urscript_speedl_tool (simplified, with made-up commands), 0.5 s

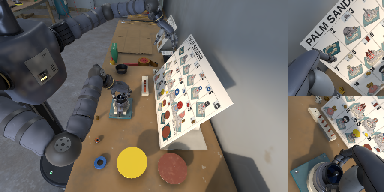R -92 573 565, 0 100 2, 88 -1 47, 46, tips 15 15 124, 23 76 126, 6 76 125, -10 43 56, -22 42 51. L 150 383 838, 0 100 0, -98 0 20, 96, tips 15 12 123, 23 -102 126, 6 -106 125, -10 -41 66, -21 -39 60. Base. Camera 656, 4 70 71, 100 -6 0

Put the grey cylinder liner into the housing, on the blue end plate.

right: speedl(in_tool([0.000, 0.001, -0.001, 0.00, 0.00, 0.00]), a=5)
right: rq_move(106)
right: set_thumb([-0.001, -0.030, 0.002])
right: set_index([0.002, 0.023, 0.002])
right: set_middle([0.000, 0.022, 0.003])
right: set_ring([0.000, 0.000, 0.002])
right: set_little([0.000, 0.000, 0.000])
left: speedl(in_tool([-0.078, 0.037, 0.105, 0.00, 0.00, 0.00]), a=5)
left: rq_move(83)
left: set_thumb([0.000, -0.022, 0.001])
left: set_index([0.000, 0.038, 0.002])
left: set_middle([0.000, 0.041, 0.000])
left: set_ring([0.000, 0.000, 0.000])
left: set_little([0.000, 0.000, 0.000])
set_base([0.000, 0.000, 0.000])
